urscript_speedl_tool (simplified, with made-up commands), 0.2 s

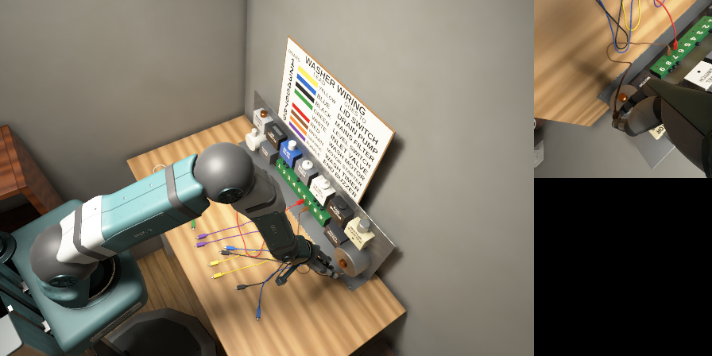R 258 966 389, 80 46 -39, 5 59 80, 0, tips 15 36 124, 16 57 126, 7 45 64. Base. Camera 1134, 6 80 59, 100 -7 0

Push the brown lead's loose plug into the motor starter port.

speedl(in_tool([-0.115, 0.019, -0.121, -0.24, -0.58, -1.07]), a=5)
rq_move(255)
set_thumb([0.000, 0.000, 0.000])
set_index([0.000, 0.000, 0.000])
set_middle([0.000, 0.000, 0.000])
set_base([0.000, 0.000, 0.00])
